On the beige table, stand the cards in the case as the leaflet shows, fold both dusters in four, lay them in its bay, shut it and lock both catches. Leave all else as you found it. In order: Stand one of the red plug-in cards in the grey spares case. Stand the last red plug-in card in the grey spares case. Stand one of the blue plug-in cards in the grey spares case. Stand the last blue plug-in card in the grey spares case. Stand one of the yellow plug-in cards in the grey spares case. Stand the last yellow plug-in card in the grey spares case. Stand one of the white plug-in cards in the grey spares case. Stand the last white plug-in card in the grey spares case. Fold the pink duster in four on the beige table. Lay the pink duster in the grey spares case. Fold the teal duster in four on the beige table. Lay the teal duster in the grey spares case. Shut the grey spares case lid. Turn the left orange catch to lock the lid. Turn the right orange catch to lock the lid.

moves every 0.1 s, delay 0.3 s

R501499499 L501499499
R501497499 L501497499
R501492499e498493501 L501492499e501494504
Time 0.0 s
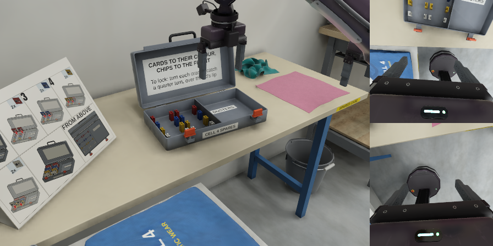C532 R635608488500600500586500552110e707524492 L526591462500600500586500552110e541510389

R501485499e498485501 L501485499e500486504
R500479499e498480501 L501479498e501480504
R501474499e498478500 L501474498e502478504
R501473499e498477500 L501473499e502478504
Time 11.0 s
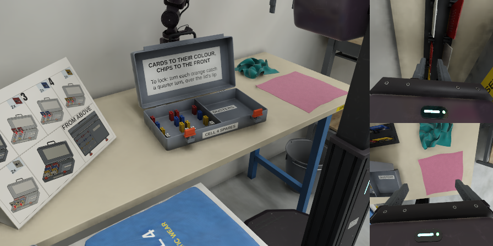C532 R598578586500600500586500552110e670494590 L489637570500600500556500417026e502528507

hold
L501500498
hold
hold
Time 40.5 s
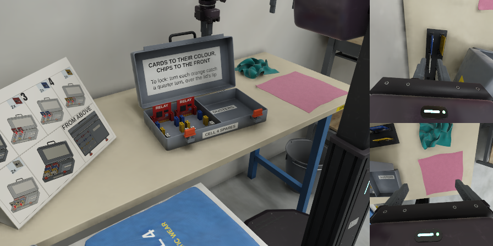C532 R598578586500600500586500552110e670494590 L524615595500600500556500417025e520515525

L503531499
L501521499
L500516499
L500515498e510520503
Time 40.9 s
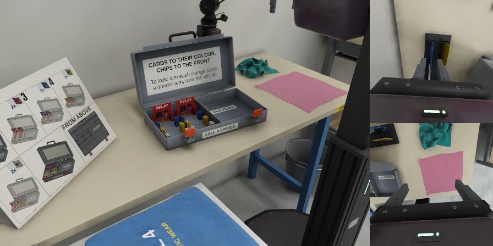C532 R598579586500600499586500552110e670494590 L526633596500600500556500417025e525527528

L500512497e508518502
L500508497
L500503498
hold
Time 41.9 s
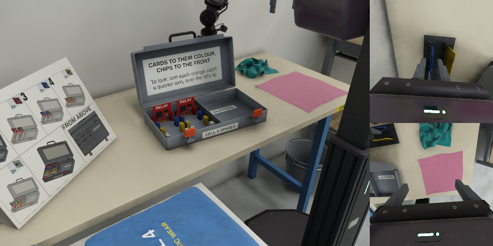C532 R598579586500600499586500552110e670494590 L527641596500600500556500417025e528535529

hold
hold
hold
L500499498500500500495
hold
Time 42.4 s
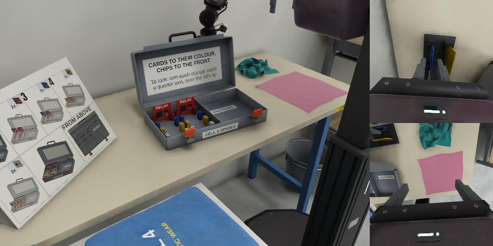C532 R598579586500600499586500552110e670494590 L526641595500600500556500417025e528535529

hold
hold
hold
L500499497500500500495
hold
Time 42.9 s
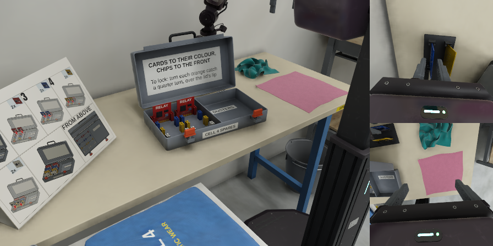C532 R598579586500600499586500552110e670494590 L526641595500600500556500417023e528535529

L500499497500500500495
hold
L500499498500500500497
hold
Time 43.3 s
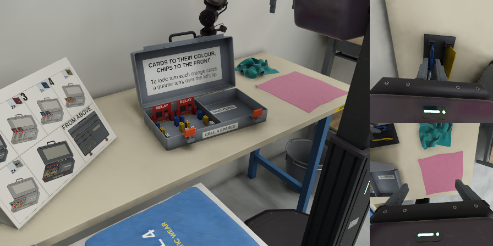C532 R598579586500600499586500552110e670494590 L526641595500600500556500417010e528535529

L501499498500500500497
hold
hold
L500495496
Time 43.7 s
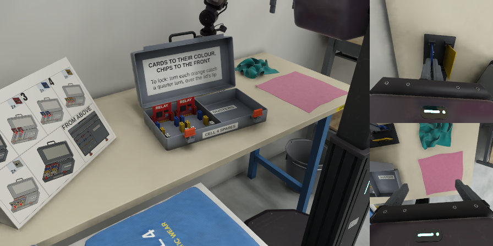C532 R598579586500600499586500552110e670494590 L526641596500600500556500417002e528535529

L500491496
L500486497
L501481497
L499472496
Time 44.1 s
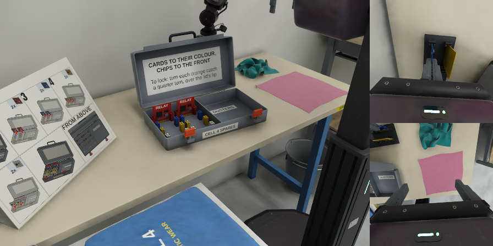C532 R598579586500600499586500552110e670494590 L526640595500600500556500417001e527534528

L496463496
L494457495
L494454494
L494452494
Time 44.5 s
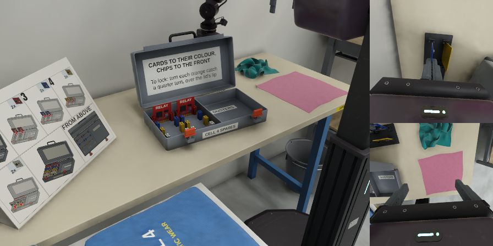C532 R598579586500600499586500552110e670494590 L526630595500600500556500417001e522526527

L495452494e494473493
L495452494e497471493
L494453495e500473494
L495453495e503472494
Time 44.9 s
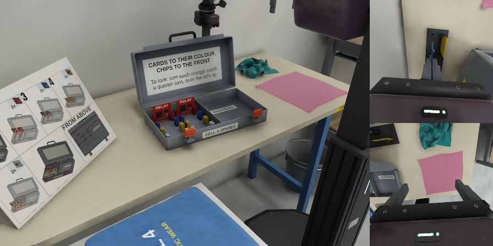C532 R598579586500600499586500552110e670494590 L523610593500600500556500417001e516513522

L496454493e505471494
L498458489e504470490
L502465484e500473486
L507473477500501500500e497475483
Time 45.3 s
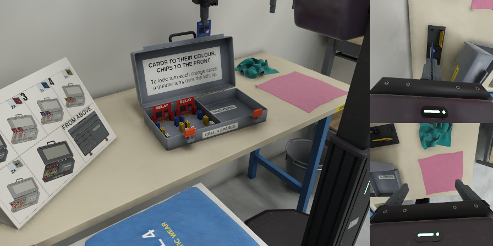C532 R598579586500600499586500552110e670494590 L521589592500600500556500417001e516499518

L511482470500503500500e493479479
L516490464500503500500e487488477
L520496460500503500500e484494476
L522499457499503499500e485496476
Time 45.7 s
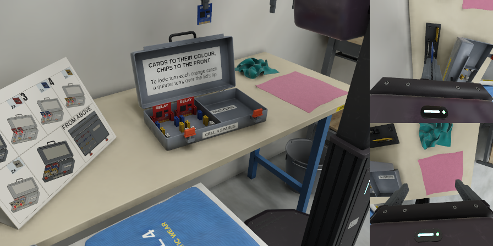C532 R598579586500600499586500552110e670494590 L522575584500600501555501416001e513487508

L523500456499503499500
L521500458500504500500e490494477
L519502458500504500500e494491477
L512507460e492497478
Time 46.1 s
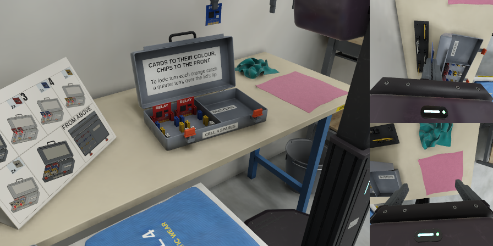C532 R598579586500600499586500552110e670494590 L531573566500600500551500414001e506485496

L504512462499502500500e488505479
L495517465e486510479
L488521467e484515478
L481525469e482521476
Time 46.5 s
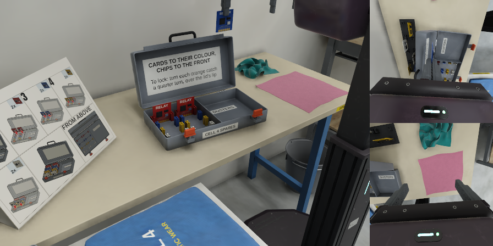C532 R598578586500600499586500552110e670494590 L538576549500600501547501412001e502484485

L477528470
L476529470
L476529470
L477529470
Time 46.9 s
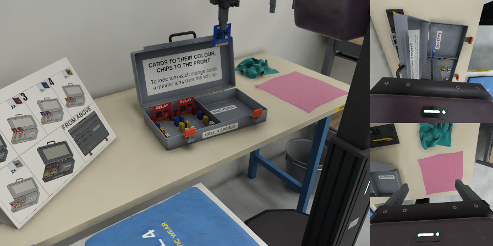C532 R598578586500600499586500552110e670494590 L531586535500600500546500411001e494492473

L477528471e491530466
L477528471e493535462
L477529471500500500500e498536463
L478529474e502532468
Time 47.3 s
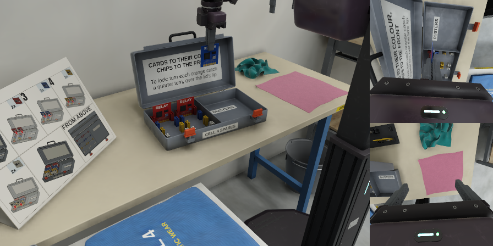C532 R598578586500600500586500552110e670494590 L520599522500600500546500411001e489504458

L481529477e504525475
L487532484e502517486
Re498500501 L493535490e500513498
L498532496e498509507
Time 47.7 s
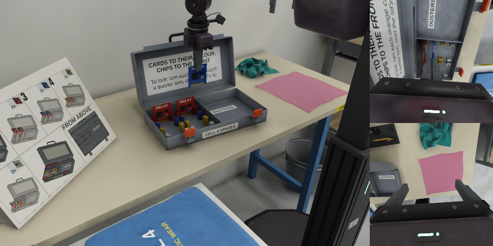C532 R598579586500600500586500552110e670495590 L510613509501600500546500411001e490518443

L501528499e498508511
L502522500e498507511
L502516500e498506508
L501511500
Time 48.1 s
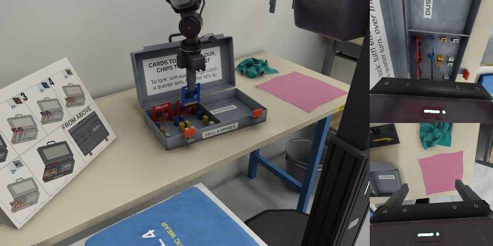C532 R598578586500600500586500552110e670495591 L507628506500600500546500411001e490523444

L501509500
L502509499
L501510499
L501511499
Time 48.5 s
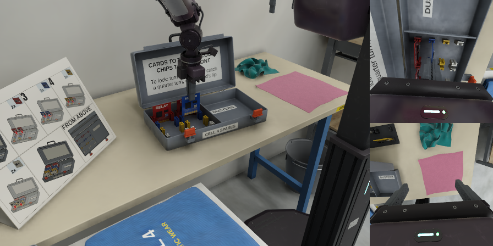C532 R598578586500600500586500552110e670495591 L507635506500600500546500411001e489525446

L501511499
L501509499
L501506499
hold
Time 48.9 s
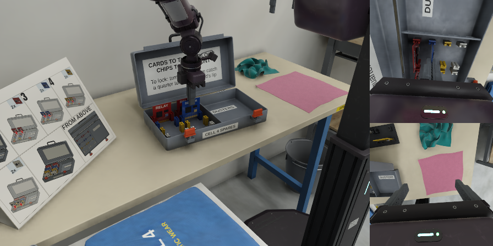C532 R598578586500600500586500552110e670495591 L507640506500600500546500411001e489527448

L501500499
hold
hold
hold
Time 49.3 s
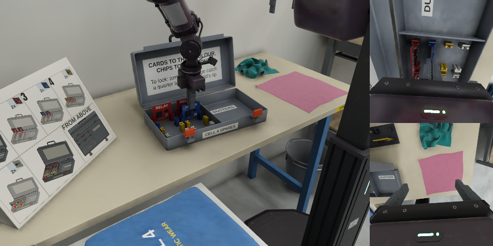C532 R598578586500600500586500552110e670495591 L507642506500600500546500411001e489527449

L501499499500500500521
hold
hold
hold
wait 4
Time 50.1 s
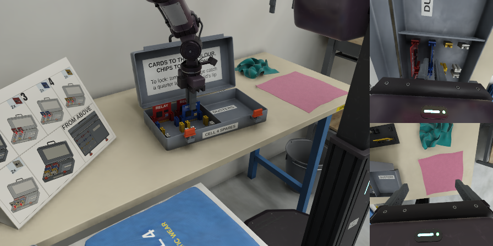C532 R598578586500600500586500552110e670495591 L507642506500600500546500411022e489527449

hold
hold
L502500501
hold
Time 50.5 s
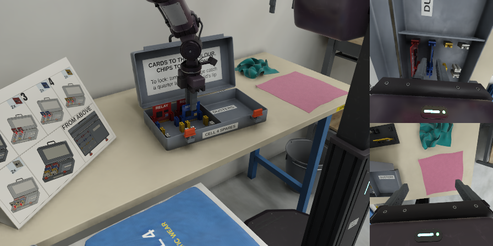C532 R598578586500600500586500552110e670495591 L507642506500600500546500411022e489527449

hold
L501499500
hold
L501495500
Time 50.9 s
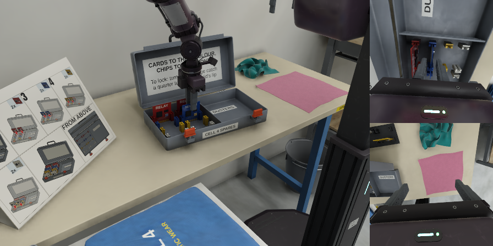C532 R598578586500600500586500552110e670495591 L507643506500600500546500411022e489527450

L501489499
L502482500
L502475500500500501506
L502466503500505501500
L502457507500510500511
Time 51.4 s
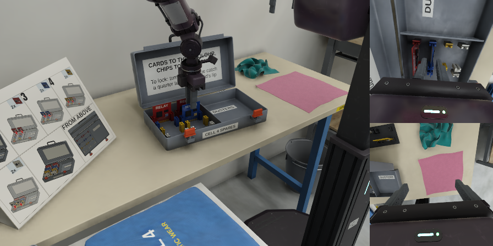C532 R598578586500600500586500552110e670495591 L507639506500600500546500411022e489526448

L502453510499513500500
Re498499500 L503452511499514500505e499487505
L503452512500514500500e499486506
L503452511500514500506
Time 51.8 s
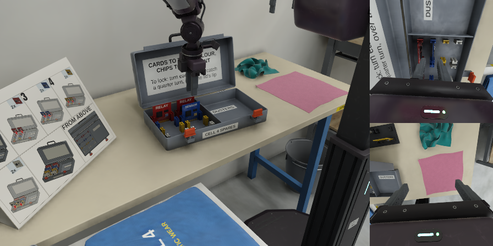C532 R598578586500600500586500552110e670495591 L508623509500600501537501407033e490523444

L503454510499513500500e498485509
L503456511499513500500e499476514
L501459513500513500505e501468513
L497462516500513500500e503467516
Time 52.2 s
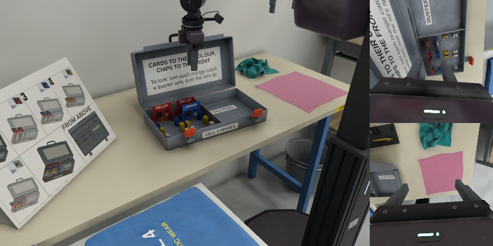C532 R598579586500600500586500552110e670494590 L508602514500600501516501401044e490517445

L494469518499514500505e503470519
L492478519499516499500e503474520
L490487520499516498504e503479521
L488492521499517498500e503484523
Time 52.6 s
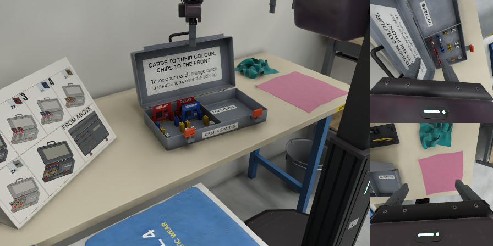C532 R598578586500600500586500552110e670494590 L507585521500600500496500400054e490503451

L487495522499517499504
L486497523499517499500
L485499524500517498504
L484499524500517498500
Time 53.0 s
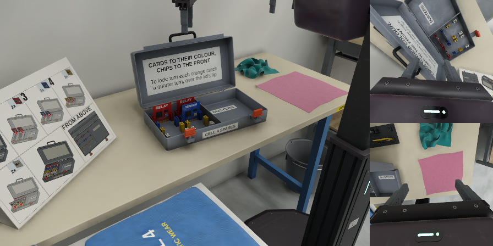C532 R598579586500600500586500552110e670494590 L502579530502600498470499405062e492496461

L484499524499517499504
L484499525499518499500
L485500524500518499504e510493534
L485501522500517499500
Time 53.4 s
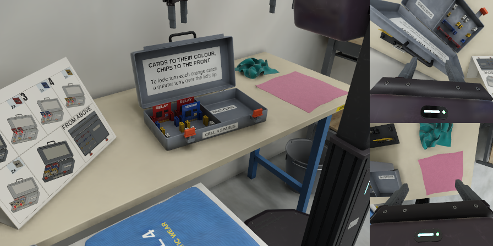C532 R598578586500600500586500552110e670494590 L494579541505600496446499416070e494493473

L486504519499516499503
L487509515499516498500
L487517511500512499500
L486528506
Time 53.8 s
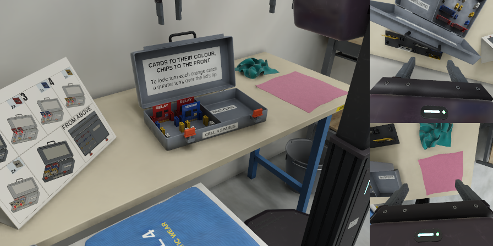C532 R598578586500600500586500552110e670494590 L487580552505600493426499433077e498491487

L486537500
L488543495
L490545493e493531506
L490546492e492538504
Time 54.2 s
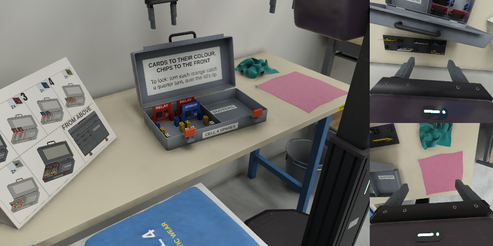C532 R598579586500600500586500552110e670494590 L481590556506599491417500444077e498498494

L492544492e495537505
L495540492e498531505
L499534494e500524505
L502529494e501520504
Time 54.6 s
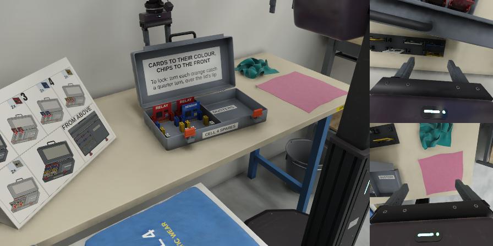C532 R598578586500600500586500552110e670494590 L476610554506599491417500444077e495512495

L504525494e501521502
L504523494e501521501
L504522493
L503517495
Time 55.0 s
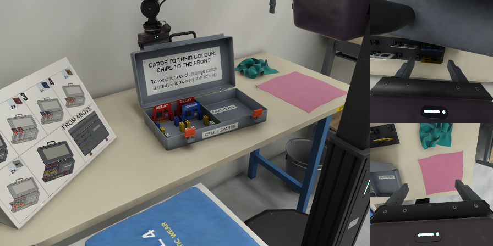C532 R598579586500600500586500552110e670494590 L475626551506599491417500444077e494521495

L502509498
L502503498
hold
hold
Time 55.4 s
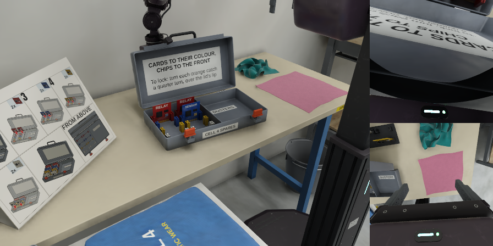C532 R598578586500600500586500552110e670494590 L476634549506599492417500444077e494526494

hold
hold
L501502499
L502505499
L502508498
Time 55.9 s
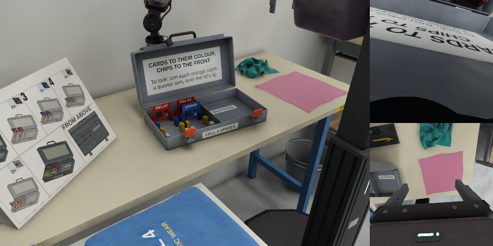C532 R598578586500600500586500552110e670494590 L476635549506599492417500444077e494526494

L502510498
L502512497
L502512497
L502509498
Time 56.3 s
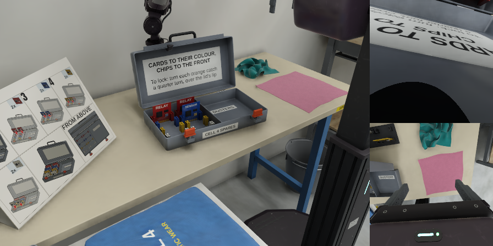C532 R598578586500600500586500552110e670494590 L476639549506599492417500444077e495529495

L502506499
L502502499
hold
L501499499
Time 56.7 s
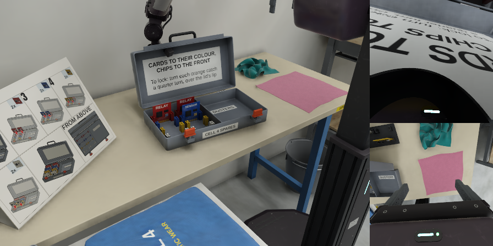C532 R598578586500600500586500552110e670494590 L476643548506599492417500444077e495531496

hold
L501499499500501500495
hold
L501499499500500500500
hold
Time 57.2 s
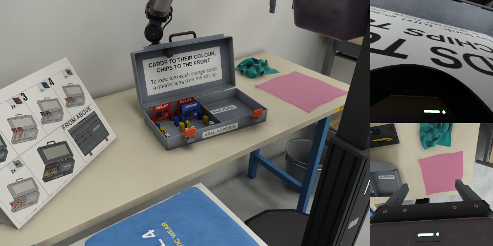C532 R598578586500600500586500552110e670494590 L477644548506599492417500444077e495531496

L501499499500500500495
hold
L502499499500500500495
hold
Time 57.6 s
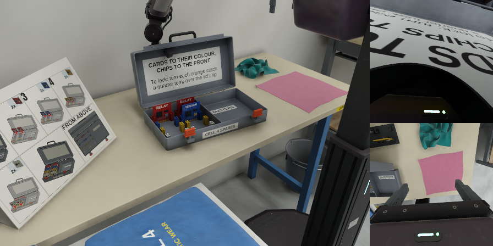C532 R598578586500600500586500552110e670494590 L476644548506599492417500444070e495531496

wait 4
L502499498
hold
hold
L502495498
L502491498
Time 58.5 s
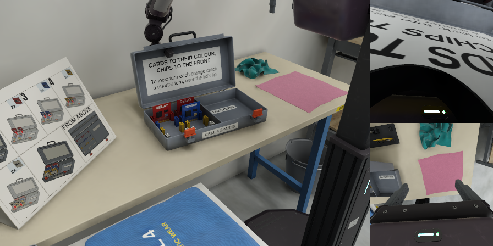C532 R598578586500600500586500552110e670494590 L476644548506600492417500444070e495531496

L502487499
L502485499
L501483500
L500480501
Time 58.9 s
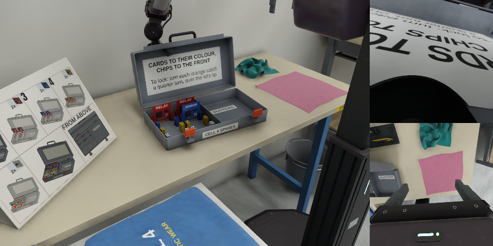C532 R598578586500600500586500552110e670494590 L477641548506599492417500444070e495530495

L499474504
L499468508
L500466509
L503464508
